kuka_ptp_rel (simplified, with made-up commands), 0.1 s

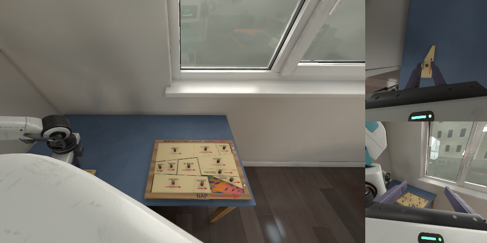R joints 88 134 -67 110 -3 80 -64, 254 -394 523, 58 80 -13, 80 -59 -8, 128. L joints 53 111 -93 127 -114 68 156, 148 538 61, -20 24 -95, 76 65 0, 32. Torso joints 396. Base. Head 26 46. Camera 142 36 586, 62 31 -72, 44 -90 0

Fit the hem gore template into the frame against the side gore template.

; hold
